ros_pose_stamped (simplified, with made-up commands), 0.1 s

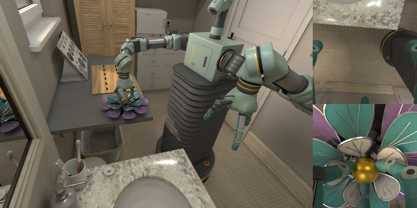R 540 -91 71, 0 0 -100, -65 76 0, 35, tips 0 -26 145, 24 13 145, -20 11 145. L 373 478 275, 0 0 -100, 40 -91 0, 142, tips 0 82 147, 71 -41 147, -71 -41 147. Base. Camera 818 707 645, -44 -69 -58, -87 48 9
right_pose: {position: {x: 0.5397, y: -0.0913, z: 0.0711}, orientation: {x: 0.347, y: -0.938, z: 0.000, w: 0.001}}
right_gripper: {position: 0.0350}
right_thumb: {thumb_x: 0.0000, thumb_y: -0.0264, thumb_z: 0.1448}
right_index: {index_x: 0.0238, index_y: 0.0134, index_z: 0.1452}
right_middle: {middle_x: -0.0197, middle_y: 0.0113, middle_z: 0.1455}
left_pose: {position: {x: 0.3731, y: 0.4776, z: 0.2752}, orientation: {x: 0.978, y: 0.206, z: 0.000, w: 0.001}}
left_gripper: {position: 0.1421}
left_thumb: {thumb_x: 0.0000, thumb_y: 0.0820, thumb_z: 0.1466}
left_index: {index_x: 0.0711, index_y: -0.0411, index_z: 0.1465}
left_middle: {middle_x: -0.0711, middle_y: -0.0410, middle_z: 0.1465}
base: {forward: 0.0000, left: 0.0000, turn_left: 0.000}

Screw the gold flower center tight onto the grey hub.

right_pose: {position: {x: 0.5384, y: -0.0925, z: 0.0718}, orientation: {x: 0.036, y: -0.999, z: 0.001, w: 0.001}}
right_gripper: {position: 0.0202}
right_thumb: {thumb_x: 0.0000, thumb_y: -0.0006, thumb_z: 0.1318}
right_index: {index_x: -0.0096, index_y: -0.0042, index_z: 0.1233}
right_middle: {middle_x: 0.0128, middle_y: -0.0072, middle_z: 0.1215}
left_pose: {position: {x: 0.3727, y: 0.4774, z: 0.2754}, orientation: {x: 0.978, y: 0.206, z: 0.000, w: 0.000}}
base: {forward: -0.0003, left: -0.0001, turn_left: 0.000}
